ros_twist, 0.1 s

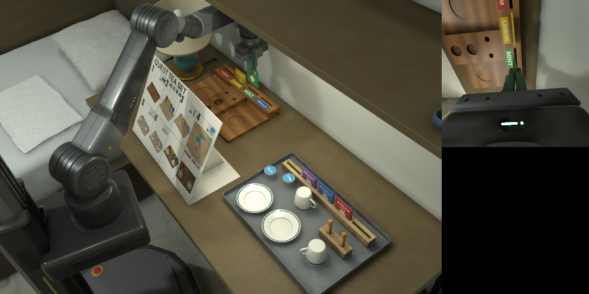R 704 299 136, -1 0 -100, 98 21 -1, 3. Base. Camera 187 -904 1126, 20 66 -72, 92 -38 -10

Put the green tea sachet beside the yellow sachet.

twist: {linear: {x: 0.001, y: 0.005, z: -0.056}, angular: {x: 0.00, y: 0.00, z: 0.00}}
gripper: {position: 0.000}
cmd_vel: {linear: {x: 0.000, y: 0.000}, angular: {z: 0.00}}
